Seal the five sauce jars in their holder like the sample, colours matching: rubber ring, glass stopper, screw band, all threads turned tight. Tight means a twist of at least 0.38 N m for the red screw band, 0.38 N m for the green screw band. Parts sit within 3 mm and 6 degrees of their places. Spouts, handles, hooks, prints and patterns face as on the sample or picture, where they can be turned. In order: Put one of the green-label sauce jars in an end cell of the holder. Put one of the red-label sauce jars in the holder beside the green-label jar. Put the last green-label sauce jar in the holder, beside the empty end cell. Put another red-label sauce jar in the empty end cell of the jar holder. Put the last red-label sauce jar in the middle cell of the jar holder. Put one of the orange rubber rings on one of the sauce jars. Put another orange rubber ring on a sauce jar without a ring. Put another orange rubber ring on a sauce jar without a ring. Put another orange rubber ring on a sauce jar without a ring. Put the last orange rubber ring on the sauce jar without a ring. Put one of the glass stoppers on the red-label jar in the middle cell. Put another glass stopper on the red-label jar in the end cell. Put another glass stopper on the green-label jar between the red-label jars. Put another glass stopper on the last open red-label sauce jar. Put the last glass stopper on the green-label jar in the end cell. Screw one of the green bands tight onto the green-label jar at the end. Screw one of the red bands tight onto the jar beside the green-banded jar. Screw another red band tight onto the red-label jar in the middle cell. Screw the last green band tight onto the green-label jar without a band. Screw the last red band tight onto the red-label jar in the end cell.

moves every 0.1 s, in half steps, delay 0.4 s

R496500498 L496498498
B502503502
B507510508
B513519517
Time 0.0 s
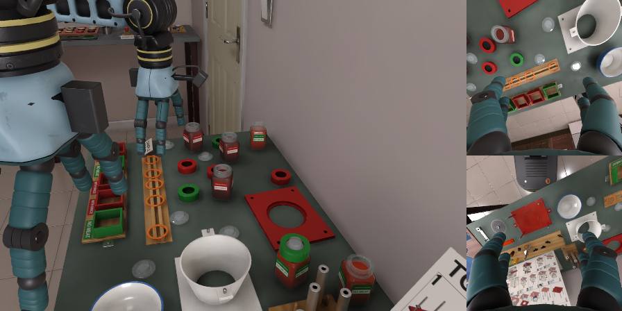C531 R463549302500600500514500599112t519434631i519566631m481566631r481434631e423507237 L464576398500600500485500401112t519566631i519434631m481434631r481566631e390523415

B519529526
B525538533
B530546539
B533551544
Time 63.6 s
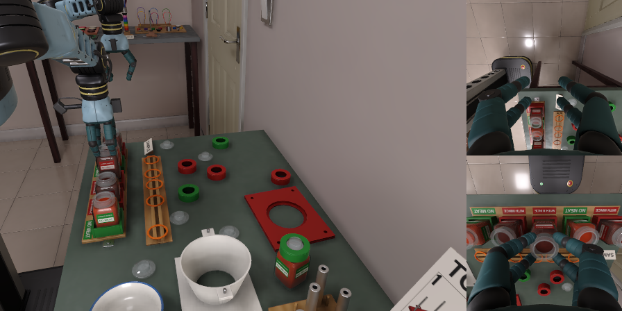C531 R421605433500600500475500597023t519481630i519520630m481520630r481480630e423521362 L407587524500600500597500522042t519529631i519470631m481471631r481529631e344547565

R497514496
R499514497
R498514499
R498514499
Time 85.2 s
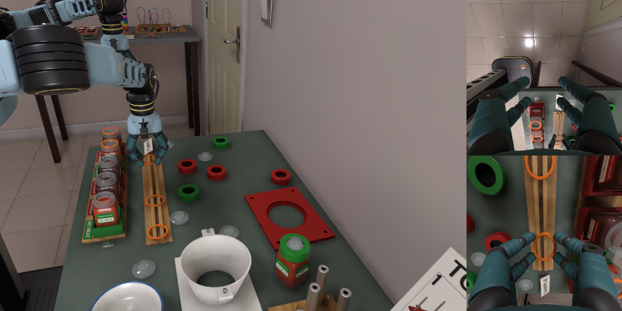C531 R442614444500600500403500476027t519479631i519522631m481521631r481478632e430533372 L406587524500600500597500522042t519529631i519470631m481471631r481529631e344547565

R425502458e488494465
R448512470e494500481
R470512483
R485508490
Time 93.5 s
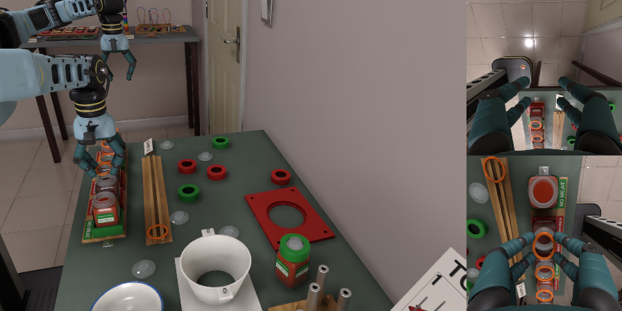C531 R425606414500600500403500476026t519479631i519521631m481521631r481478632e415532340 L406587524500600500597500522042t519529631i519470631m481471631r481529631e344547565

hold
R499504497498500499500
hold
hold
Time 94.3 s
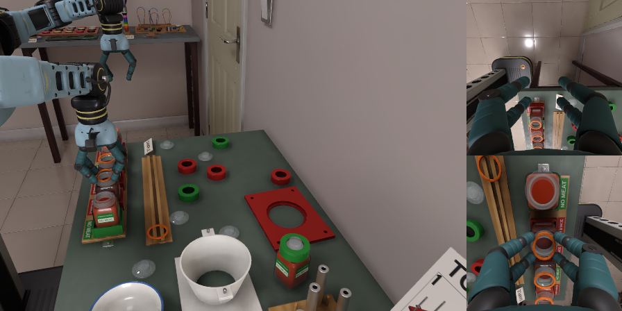C531 R425610413500600499403500476026t519479631i519521631m481521631r481478632e416533341 L406587524500600500597500522042t519529631i519470631m481471631r481529631e344547565

R499494497502500501500
R503482495
R512470488
R537466471
R562470451
R584480435
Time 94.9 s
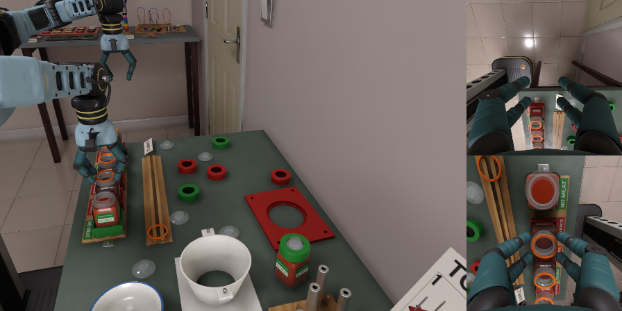C531 R425610413500600500403500476041t519471631i519528631m481528631r481472632e416533340 L406587524500600500597500522042t519529631i519470631m481471631r481529631e344547565

R593490426e473516469
R598500424e478510476
R598510424
R595528426
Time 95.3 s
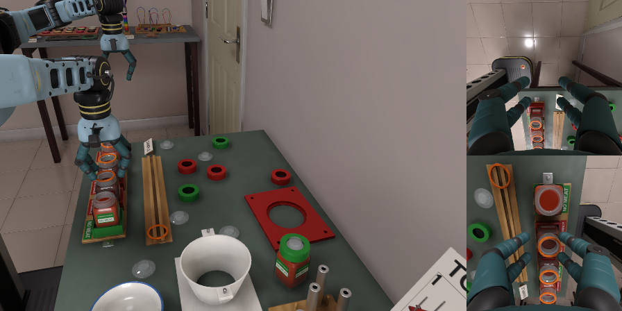C531 R430605410500600500403500476042t519471631i519529631m481529631r481471632e413534337 L406587524500600500597500522042t519529631i519470631m481471631r481529631e344547565

R587546432e503532495
R568564444
R546574461
R528568476
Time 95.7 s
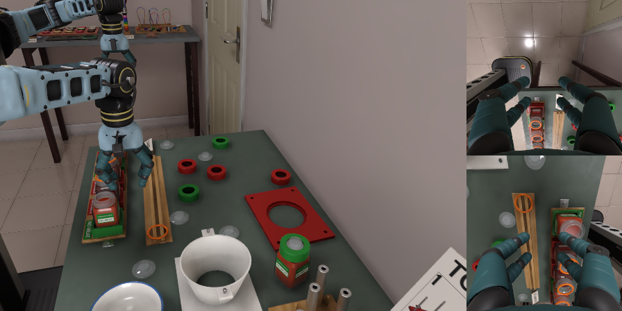C531 R447605398499600501403499476042t519471631i519529631m481529631r481471632e409537332 L406587524500600500597500522042t519529631i519470631m481471631r481529631e344547565

R512554488
R504534496
hold
hold
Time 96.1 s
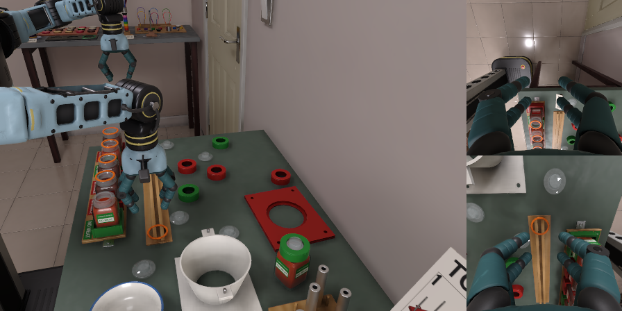C531 R457615389499600501403499476042t519471631i519529631m481529631r481471632e410541332 L407587524500600500597500522042t519529631i519470631m481471631r481529631e344547565

hold
hold
hold
R498516499
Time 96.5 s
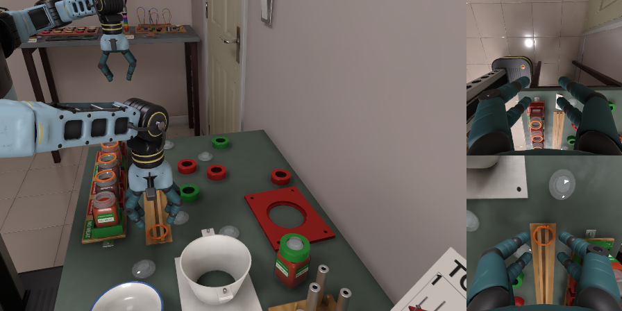C531 R458620388499600500403500476042t519471631i519529631m481529631r481471632e411543333 L406587524500600500597500522042t519529631i519470631m481471631r481529631e344547565

R500532500
R500546500
R500550500
R498542499499498497500
R498530499
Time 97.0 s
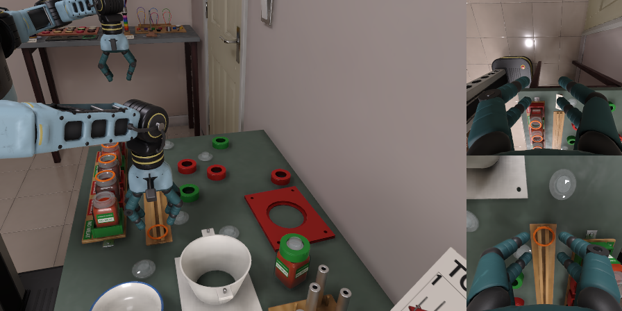C531 R458621388500600500403500476042t519471631i519529631m481529631r481471632e411543333 L406587524500600500597500522042t519529631i519470631m481471631r481529631e344547565

Re502512501
R498506499500500500500
hold
hold
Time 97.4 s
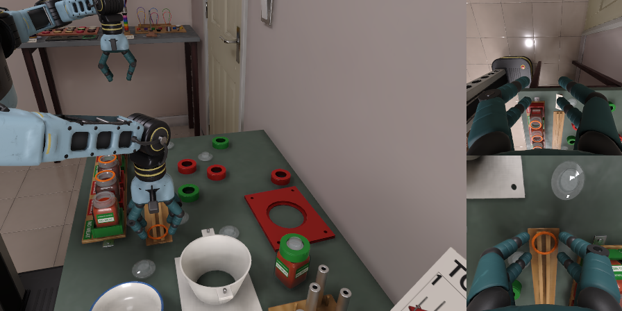C531 R459629388500600500403500476042t519471631i519529631m481529631r481471632e413545334 L407587524500600500597500522042t519529631i519470631m481471631r481529631e344547565

hold
Rt500507500i500493500m500493500r500506500
hold
Ri500493500m500493500
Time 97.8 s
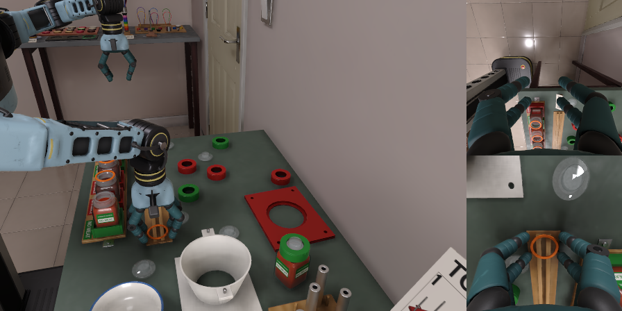C531 R459630388500600500403500476042t519471631i519529631m481529631r481471632e413546334 L407587524500600500597500522042t519529631i519470631m481471631r481529631e344547565

Ri500495500m500495500
hold
hold
hold
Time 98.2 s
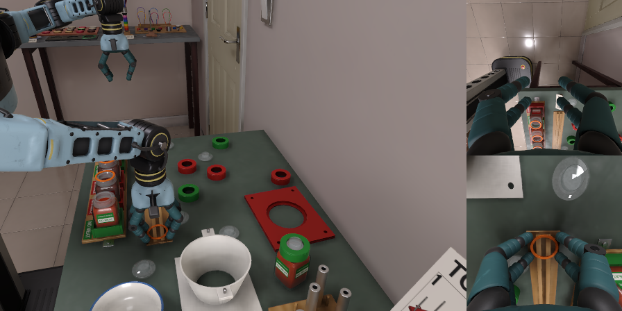C531 R459630388500600500403500476031t519477631i519524631m481524631r481476632e413546334 L407587524500600500597500522042t519529631i519470631m481471631r481529631e344547565

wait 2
R497480501
R496456500
R490422502
R479396503
R459386506
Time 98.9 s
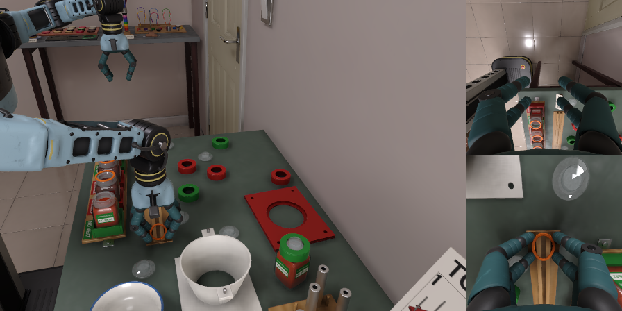C531 R459630388500600500403500476026t519478631i519520631m481520631r481477632e412546334 L407587524500600500597500522042t519529631i519470631m481471631r481529631e344547565

R437388511500500500500
R410412515
R390438519
R385466521
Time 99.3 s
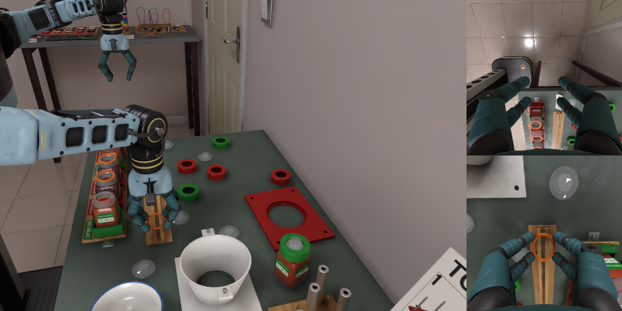C531 R457618389500600500403500476026t519478631i519520631m481520631r481477632e409544331 L407587524500600500597500522042t519529631i519470631m481471631r481529631e344547565

R392486520e473502482
R414504515
R438514512
R463514506
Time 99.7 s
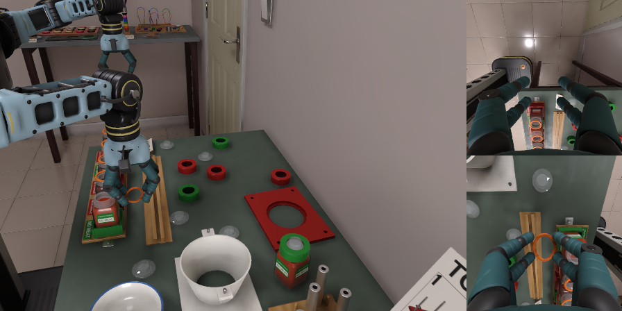C531 R444605391501600500403501476026t519478631i519520631m481520631r481477632e402543326 L406587524500600500597500522042t519529631i519470631m481471631r481529631e344547565

hold
hold
hold
hold
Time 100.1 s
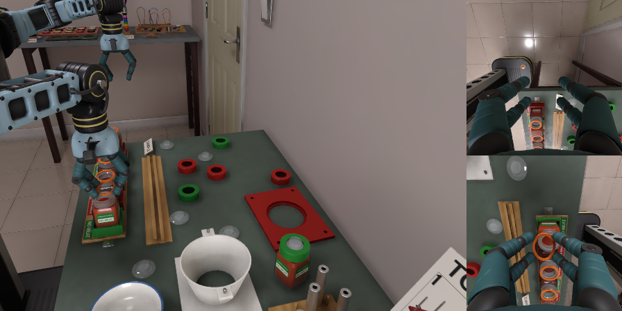C531 R431605394501600500403501476026t519478631i519520631m481520631r481477632e400544324 L406587524500600500597500522042t519529631i519470631m481471631r481529631e344547565

hold
R498502499
R498508499
R498514499
R498518499
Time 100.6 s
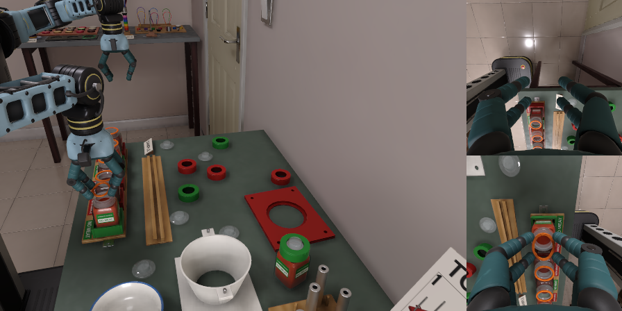C531 R430606394500600500403500476026t519478631i519520631m481520631r481477632e400544324 L406587524500600500597500522042t519529631i519470631m481471631r481529631e344547565

R498518499
R498516499
hold
hold
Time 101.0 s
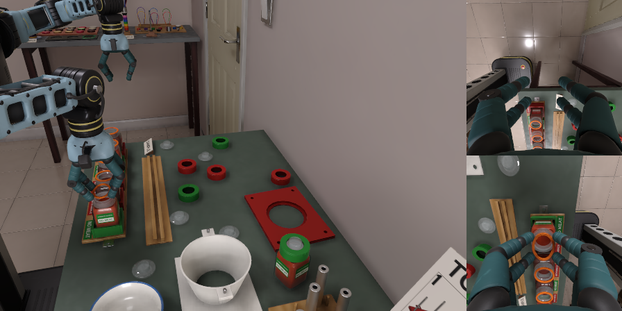C531 R430607394500600500403500476026t519478631i519520631m481520631r481477632e400544324 L406587524500600500597500522042t519529631i519470631m481471631r481529631e344547565

hold
hold
R498498499t500496500i500507500m500507500r500496500
R500494500t500493500i500510500m500510500r500493500
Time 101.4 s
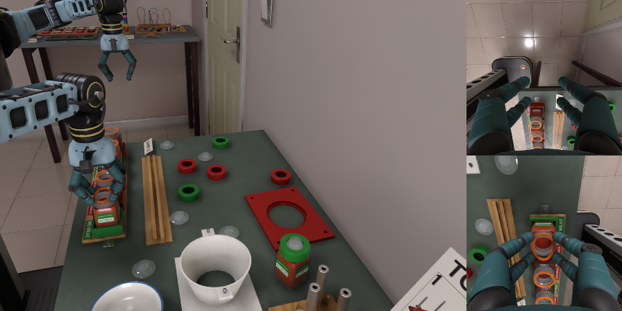C531 R430610394500600500403500476026t519478631i519520631m481520631r481477632e400545324 L407587524500600500597500522042t519529631i519470631m481471631r481529631e344547565

R504478500500502500500
R516462499500504500500
R554462500500510500500
R591472501500516500500
R623492501500518500500e553474542
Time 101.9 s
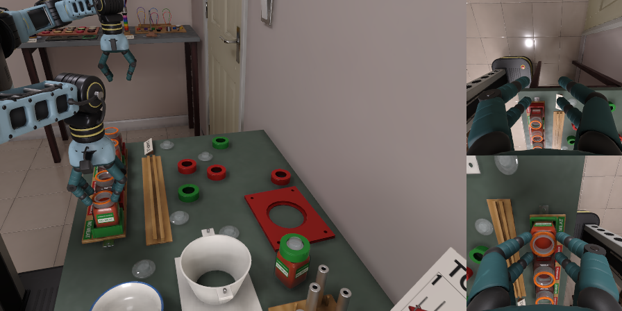C531 R430609394500600500403500476040t519472631i519528632m481528632r481472632e400545324 L407587524500600500597500522042t519529631i519470631m481471631r481529631e344547565

R638510501500520500500e561474553
R642522501500522500500
R645528501501522498500
R645530501499522497500
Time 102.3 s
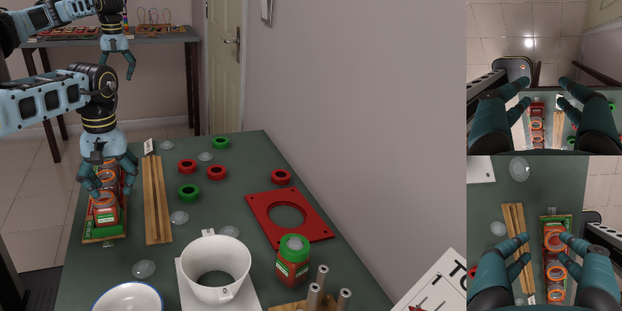C531 R441605394499600500402499482043t519471631i519530631m481530631r481470632e405542328 L406587524500600500597500522042t519529631i519470631m481471631r481529631e344547565

R645532501500522496500
R645534501500522496500
R643536500500522496500e562520596
R631538501500520496500e560524604
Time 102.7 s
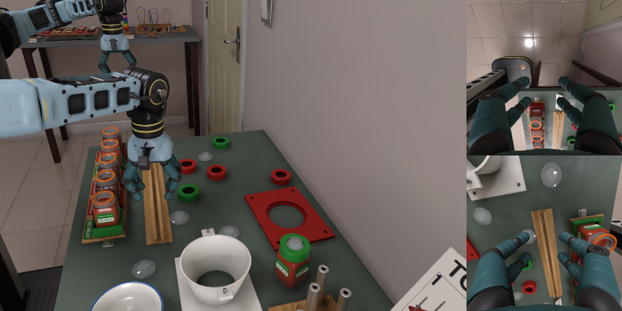C531 R464608394498600500400498494043t519471631i519530631m481530631r481470632e415540337 L407587524500600500597500522042t519529631i519470631m481471631r481529631e344547565

R614538501500516496500
R585536500500512496500
R556532499
R530524497
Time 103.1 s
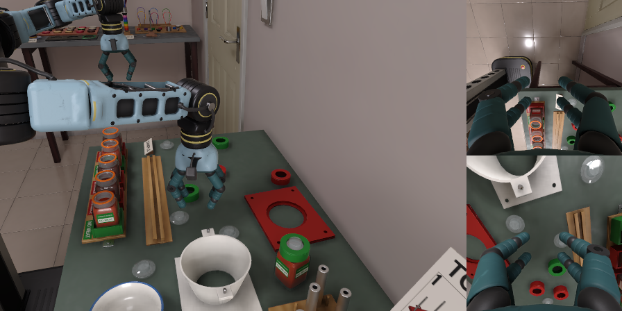C531 R486614394498600500400498505043t519471631i519530631m481530631r481470632e425543351 L407587524500600500597500522042t519529631i519470631m481471631r481529631e344547565

R514514498
hold
hold
hold
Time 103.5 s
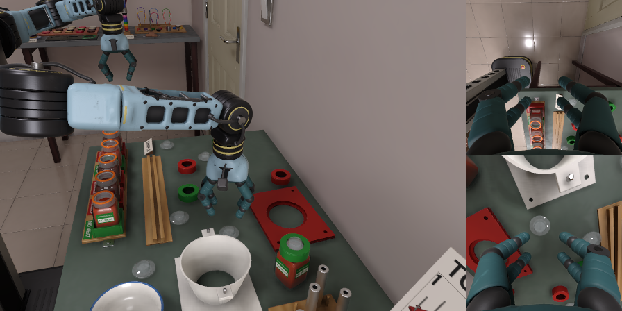C531 R497619394499600501401499510043t519471631i519530631m481530631r481470632e430547362 L407587524500600500597500522042t519529631i519470631m481471631r481529631e344547565

hold
R498506499498500499500t500505500i500494500m500494500r500506500
R498514499
R496522498t500505500i500494500m500494500r500506500
R496526498t500504499i500495499m500495499r500506499
R496536498t500509497i500487496m500487496r500513496
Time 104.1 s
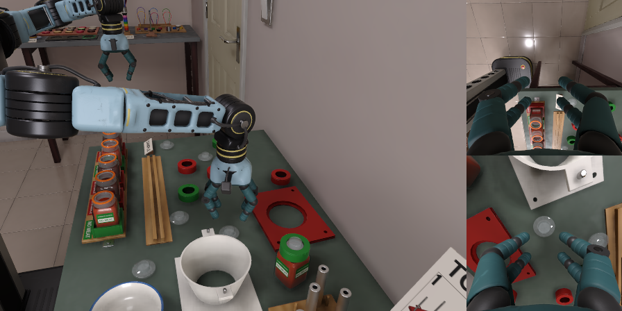C531 R498620394500600500401500510043t519471631i519530631m481530631r481470632e430548363 L407587524500600500597500522042t519529631i519470631m481471631r481529631e344547565

R498542499t500501500i500499500m500499500r500500499
R497538501t500498501
R497528501
Rr500497501
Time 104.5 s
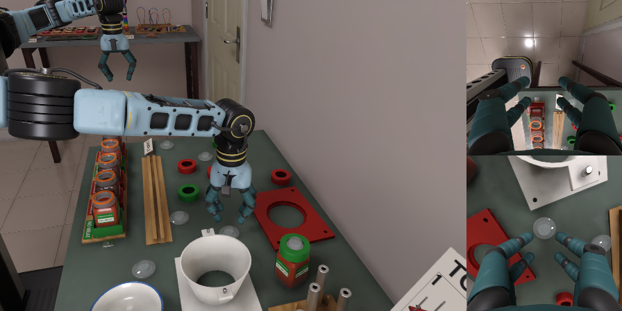C531 R498623394500600500401500510031t519476631i519524631m481523631r481477632e430549363 L407587524500600500597500522042t519529631i519470631m481471631r481529631e344547565

R496506498
Rm500501500
hold
Ri500501500
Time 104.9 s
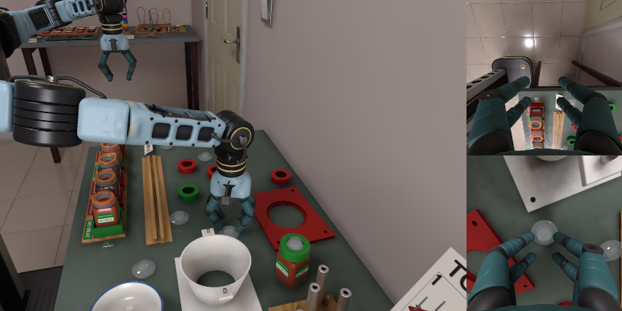C531 R498629394500600500401500510028t519477631i519522631m481522631r481478630e430552365 L407587524500600500597500522042t519529631i519470631m481471631r481529631e344547565

hold
Rt500506500i500494500m500494500r500506500
Rt500512500i500489500m500488500r500512500
Rt500505500i500496500m500496500r500504500
Rt500504498i500493497m500496498r500503498
Rt500506496i500488495m500494496r500505497
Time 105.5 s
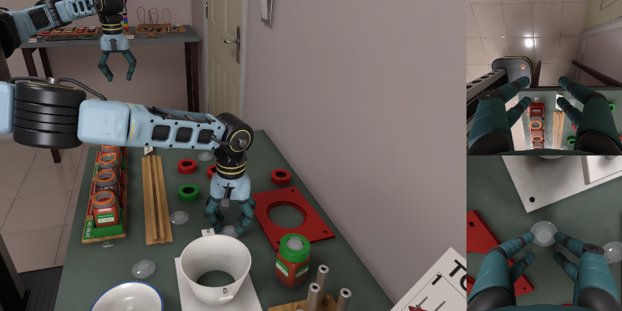C531 R498629394500600500401500510027t519478631i519522631m481522631r481478631e430553365 L406587524500600500597500522042t519529631i519470631m481471631r481529631e344547565

Rt500508496i500486494m500492496r500507496
R498500499t500508497i500487495
Rm500497499r500503499
R498496499
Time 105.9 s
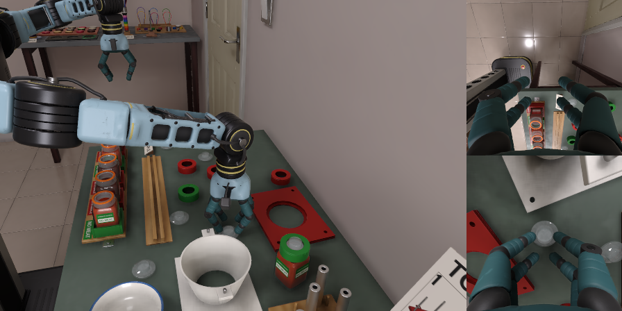C531 R498629394500600499401500510025t519480632i519521632m481515630r481484630e430552365 L406587524500600500597500522042t519529631i519470631m481471631r481529631e344547565

R495480502
R486458506500498500500
R458440522500492500500
R426430537500488500500e481446448
R398434552500486500500e477444444
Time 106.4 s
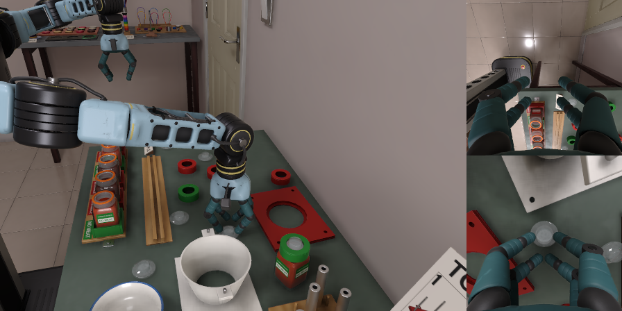C531 R498629394500600500401500510025t518480631i519521631m481508627r481490627e430552365 L407587524500600500597500522042t519529631i519470631m481471631r481529631e344547565

R380444561502484501500e475452447
R371454566501484503500e477462457
R368462568501484503500e483470471
R367464570501484503500
